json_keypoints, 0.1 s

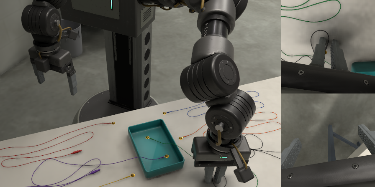R 503 100 54, 0 0 -100, 0 100 0, 110. L 578 603 12, 0 1 -100, 47 -88 0, 12. Camera 1000 625 607, -68 -34 -65, -45 90 0
{"right": {"points": [503.1, 100.5, 173.8, 503.1, 35.3, 53.9, 503.0, 165.3, 53.7]}, "left": {"points": [577.4, 602.3, 132.1, 585.1, 588.9, 12.0, 570.1, 617.1, 12.1]}}

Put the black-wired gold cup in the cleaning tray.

{"right": {"points": [503.0, 100.4, 173.8, 503.0, 35.2, 53.9, 502.9, 165.2, 53.8]}, "left": {"points": [577.3, 602.6, 130.4, 585.0, 589.1, 10.3, 570.0, 617.4, 10.4]}}
